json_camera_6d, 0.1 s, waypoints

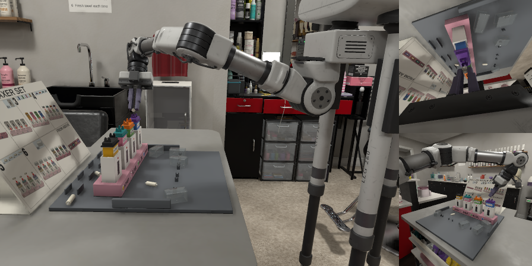R -224 -90 1042, -3 96 -28, 100 3 -2, 11. Base. Camera 379, 2 -96 -26
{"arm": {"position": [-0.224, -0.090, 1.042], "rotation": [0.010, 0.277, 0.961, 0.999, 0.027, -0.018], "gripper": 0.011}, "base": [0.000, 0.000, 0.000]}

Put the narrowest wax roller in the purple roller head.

{"arm": {"position": [-0.224, -0.075, 1.045], "rotation": [0.008, 0.277, 0.961, 0.999, 0.028, -0.017], "gripper": 0.000}, "base": [0.000, 0.000, 0.001]}
